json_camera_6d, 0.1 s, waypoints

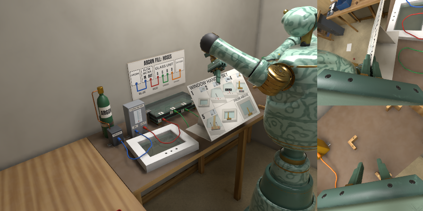R 695 -156 1544, 2 57 82, 99 -12 6, 38. L 325 -135 1212, -5 95 -31, -43 26 86, 3. Base. Camera 749, -9 -90 -43
{"right": {"position": [0.695, -0.156, 1.544], "rotation": [-0.131, -0.812, 0.569, 0.991, -0.118, 0.061], "gripper": 0.038}, "left": {"position": [0.325, -0.135, 1.212], "rotation": [-0.901, -0.177, -0.397, -0.432, 0.262, 0.863], "gripper": 0.003}, "base": [0.000, 0.000, 0.000]}

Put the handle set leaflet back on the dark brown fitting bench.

{"right": {"position": [0.694, -0.156, 1.543], "rotation": [-0.138, -0.808, 0.573, 0.990, -0.125, 0.063], "gripper": 0.038}, "left": {"position": [0.323, -0.135, 1.212], "rotation": [-0.901, -0.175, -0.398, -0.432, 0.258, 0.864], "gripper": 0.004}, "base": [-0.005, -0.046, 0.002]}
